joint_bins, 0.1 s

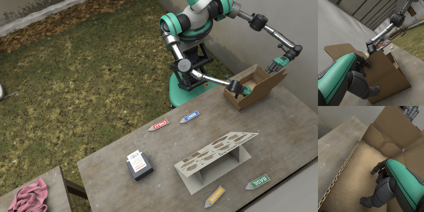R joints 77 11 -67 51 92 -66 -56, 606 23 797, 0 1 -100, 8 100 1, 47, tips 15 3 124, 15 86 125, 6 44 73, -10 41 65, -21 40 58. L joints 68 43 -51 48 142 -87 -94, 587 230 894, 5 -67 -74, -5 74 -67, 36, tips 15 -15 125, 14 -88 125, 6 -43 74, -10 -40 66, -21 -39 60. Torso joints 200. Base. Camera 1143 -727 2049, -52 15 -84, 46 88 -13

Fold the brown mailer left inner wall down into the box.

128 128 128 127 128 128 128 122 128 128 128 128 128 128 128 128 128 128 128 128 128 128 128 126 128 128 136 125 135 132 90 128 128 128 129 130 128 128 128 128 128 128 128 128 128 128 128 128 128 128
